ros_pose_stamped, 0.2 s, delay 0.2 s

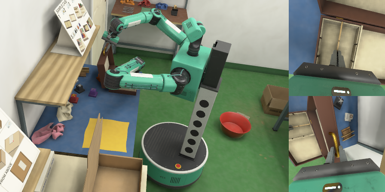R 652 96 1031, 33 11 -94, 89 29 35, 16. L 452 138 819, 33 11 -94, 32 -95 0, 3. Base. Camera -142 1690 2007, 22 -76 -61, -92 -36 13
right_pose: {position: {x: 0.6522, y: 0.0961, z: 1.0310}, orientation: {x: 0.577, y: 0.797, z: 0.143, w: 0.102}}
right_gripper: {position: 0.0158}
left_pose: {position: {x: 0.4525, y: 0.1380, z: 0.8187}, orientation: {x: -0.972, y: -0.160, z: -0.173, w: 0.026}}
left_gripper: {position: 0.0028}
base: {forward: 0.0000, left: 0.0000, turn_left: 0.000}

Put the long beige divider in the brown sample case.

right_pose: {position: {x: 0.6524, y: 0.0962, z: 1.0309}, orientation: {x: 0.577, y: 0.797, z: 0.143, w: 0.102}}
left_pose: {position: {x: 0.4515, y: 0.1379, z: 0.8168}, orientation: {x: -0.972, y: -0.160, z: -0.173, w: 0.026}}
left_gripper: {position: 0.0000}
base: {forward: -0.0001, left: 0.0000, turn_left: 0.000}
